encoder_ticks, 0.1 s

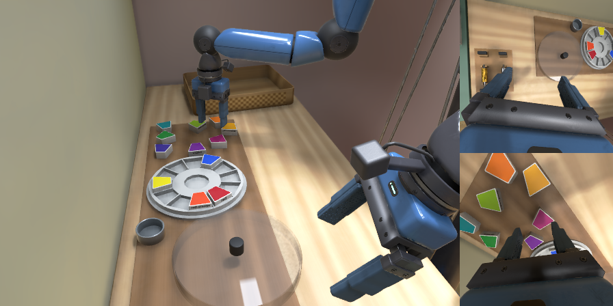R joints 34 5 90 0 -96 -76, 403 -435 92, 0 1 -100, -66 75 0, 59. L joints 11 -2 114 26 -91 148, 494 197 213, 40 -37 -84, -47 -87 16, 94. Torso joints 816. Base. Camera 726 409 528, -35 -78 -52, -91 42 -3
2439,2110,3072,2051,961,1189,59,2175,2021,3348,2345,1015,3736,94,816,0,0,2048

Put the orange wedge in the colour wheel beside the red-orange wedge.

2518,2124,3047,2050,973,1342,59,2175,2021,3349,2344,1015,3736,94,816,0,0,2048
